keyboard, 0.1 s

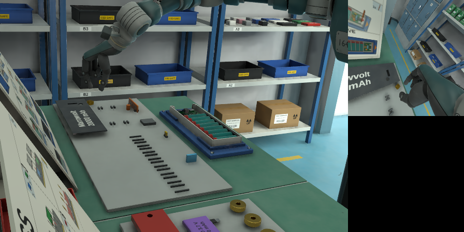R -197 351 1151, -1 100 -2, -91 0 42, 10, tips 15 29 124, 15 65 125, 6 43 74, -10 40 66, -21 39 59. Base. Camera 419, 3 35 94, 100 -7 0

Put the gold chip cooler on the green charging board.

> a4 f7 e3 x1
